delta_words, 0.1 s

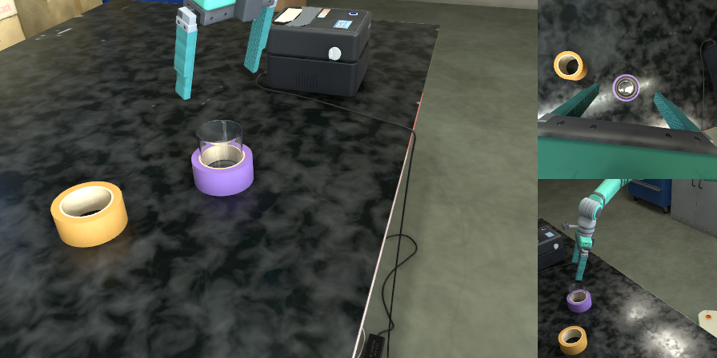R -87 309 725, -23 95 22, 71 1 70, 128. Camera 515, -2 58 82, 100 3 0

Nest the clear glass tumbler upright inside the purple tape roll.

R up 4 tipaway 0
